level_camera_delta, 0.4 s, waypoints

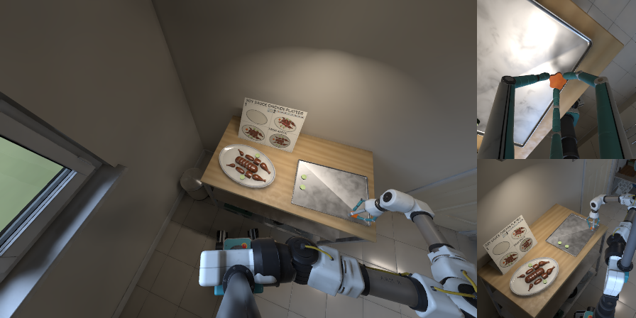R 662 986 186, 0 100 0, -31 0 -95, 33, tips 0 -23 199, 20 12 200, -20 11 199. Base. Camera 1036, -1 87 49, 100 1 0

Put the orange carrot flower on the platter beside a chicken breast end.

R453468526500491500485t500506499i493495498m507497498 B500500500
